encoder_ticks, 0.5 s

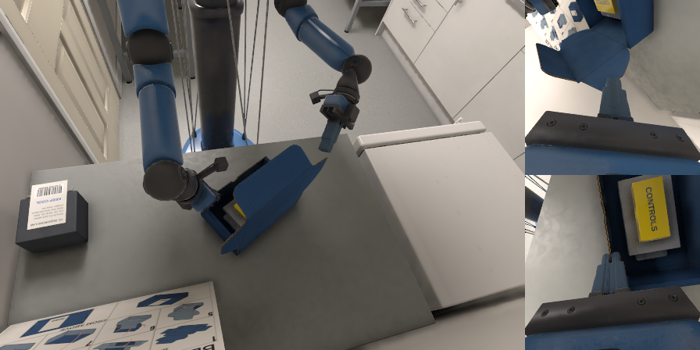R joints 3 19 71 25 -103 63, 502 -146 69, -21 42 -88, 89 45 0, 3. L joints 14 -16 111 57 -59 -19, 484 149 173, 71 -57 -42, 18 71 -68, 0. Torso joints 839. Base. Camera 846 -206 756, -46 25 -85, 29 95 12
2082,2264,2856,2333,871,2770,3,2205,1862,3315,2700,1375,1832,0,839,0,0,2048

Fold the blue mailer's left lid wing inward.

2082,2263,2858,2333,869,2770,0,2070,1982,3310,2288,1285,2114,0,839,0,0,2048
